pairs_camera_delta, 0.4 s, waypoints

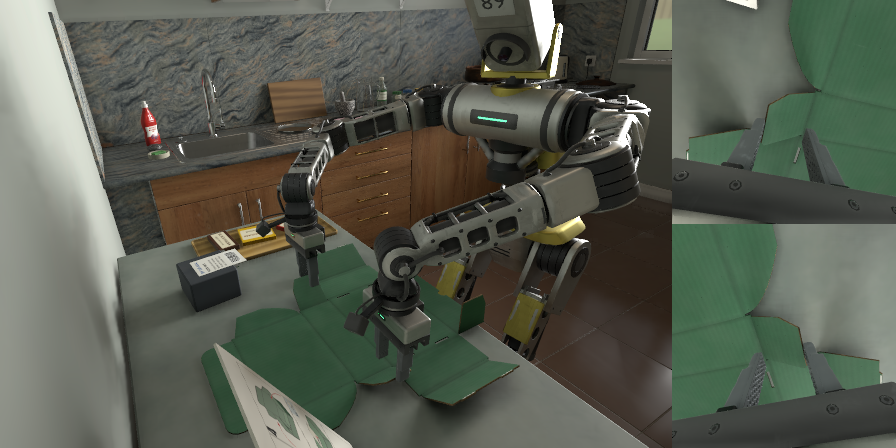R -62 117 920, 8 92 37, -47 -29 83, 46. L 92 225 665, 2 88 47, -49 -40 77, 45. Base. Camera 549, -6 -90 -42

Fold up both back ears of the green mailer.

R: position x=+24 y=+1 z=-48 rotation rx=-1.7 ry=+0.1 rz=-1.0 grip=-2 | L: position x=-25 y=-33 z=+33 rotation rx=+1.6 ry=-0.2 rz=+1.2 grip=-1 | base forward=+0 left=+0 turn_left=+0.0
